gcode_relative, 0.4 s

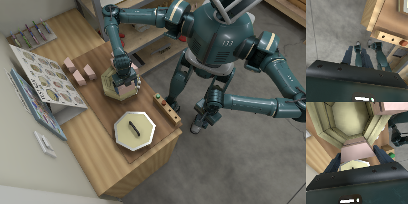R 405 -307 960, 1 0 -100, -85 53 0, 95. L 400 113 992, 1 0 -100, -36 -93 0, 27. Base. Camera 831 69 1872, -41 -21 -89, -48 88 2

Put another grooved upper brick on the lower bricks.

T1 G91 G1 X0.1 Y0.0 Z1.6 A0.2 B0.0 C0.0 S104.7
